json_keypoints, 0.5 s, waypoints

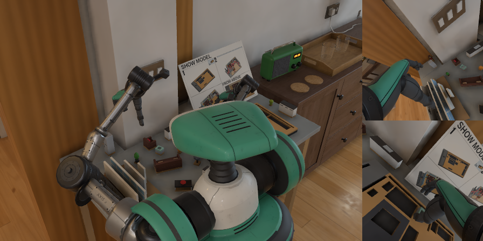R 557 -524 80, 1 -2 -100, 99 11 1, 63, tips 15 8 125, 23 86 125, 6 86 125, -10 40 66, -21 39 59. L 520 -12 325, 0 0 -100, -100 0 0, 96, tips 15 12 123, 24 -105 124, 6 -106 125, -10 -40 66, -21 -39 60. Base. Camera -402 514 1070, 63 -51 -59, -64 -77 -1
{"right": {"points": [555.5, -520.7, 200.3, 516.0, -528.2, 79.9, 597.9, -518.8, 80.7], "thumb": [14.8, 8.3, 124.6], "index": [23.5, 85.8, 125.4], "middle": [6.1, 85.8, 125.1], "ring": [-10.1, 40.2, 65.9], "little": [-21.0, 38.9, 59.5]}, "left": {"points": [520.0, -12.2, 444.8, 461.6, -11.6, 324.9, 577.6, -11.7, 324.6], "thumb": [15.1, 12.3, 123.0], "index": [24.0, -105.5, 124.3], "middle": [5.9, -106.2, 125.3], "ring": [-9.9, -40.3, 66.0], "little": [-21.3, -38.7, 59.6]}, "base": [0.0, 0.0, 0.000]}

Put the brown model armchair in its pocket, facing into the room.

{"right": {"points": [589.7, -373.6, 201.7, 565.5, -410.8, 82.3, 631.0, -356.1, 82.5], "thumb": [14.9, 7.0, 124.5], "index": [23.5, 86.7, 125.3], "middle": [6.1, 86.9, 125.0], "ring": [-10.2, 40.3, 65.5], "little": [-21.1, 38.8, 59.1]}, "left": {"points": [519.9, -11.9, 444.7, 461.6, -11.3, 324.9, 577.6, -11.5, 324.5], "thumb": [15.1, 12.0, 123.1], "index": [23.6, -105.6, 124.3], "middle": [5.5, -106.3, 125.3], "ring": [-10.0, -40.1, 66.4], "little": [-21.1, -38.7, 59.4]}}
